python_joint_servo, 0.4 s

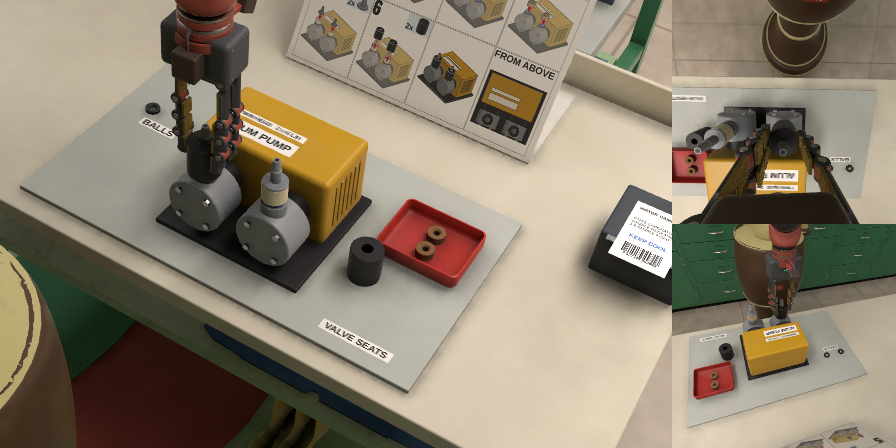R joints 6 4 39 105 0 33 168, 482 -51 957, -1 0 -100, -11 99 0, 42. Torso joints 270. Camera -322 -680 1880, 61 33 -72, 55 -83 9
arm.servo_j([0.113, 0.062, 0.675, 1.835, -0.006, 0.573, 2.923])
arm.gripper.move(0.042)
torso.move(0.270)

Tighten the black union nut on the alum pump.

arm.servo_j([0.114, 0.063, 0.675, 1.835, -0.008, 0.573, 2.924])
arm.gripper.move(0.052)
